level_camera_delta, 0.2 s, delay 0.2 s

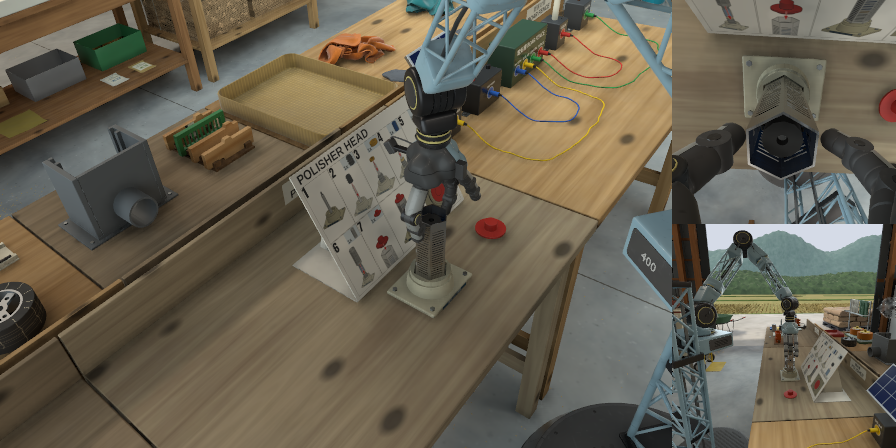R 121 740 874, 0 100 0, 65 0 76, 70, tips 0 -48 176, 30 109 169, 0 45 178, -30 108 170. Base. Camera 927, -6 64 76, 100 9 0

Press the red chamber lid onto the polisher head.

R503473503500500500505t500497500i500515488m500503500r500516487 B500500500
